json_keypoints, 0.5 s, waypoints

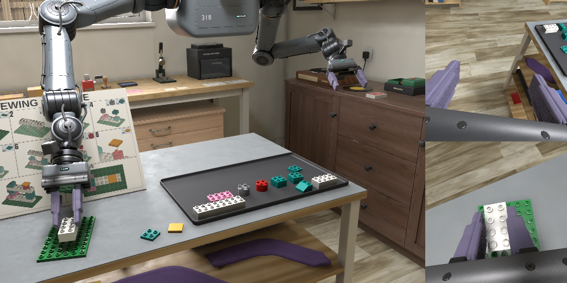R 571 -620 62, 70 -16 -70, -23 -97 -1, 30. L 295 395 202, 82 -27 -51, -34 -94 -5, 94. Base. Camera 1356 -631 471, -86 39 -32, 42 91 -3
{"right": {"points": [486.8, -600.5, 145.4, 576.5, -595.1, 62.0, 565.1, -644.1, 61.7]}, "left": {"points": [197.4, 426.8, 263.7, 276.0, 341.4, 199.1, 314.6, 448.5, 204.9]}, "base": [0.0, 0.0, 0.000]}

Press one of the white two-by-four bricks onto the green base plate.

{"right": {"points": [486.8, -608.3, 131.4, 572.6, -621.0, 47.9, 567.3, -640.3, 47.8]}, "left": {"points": [197.4, 427.2, 263.9, 275.9, 341.7, 199.3, 314.5, 448.8, 205.1]}, "base": [0.0, -0.1, 0.000]}
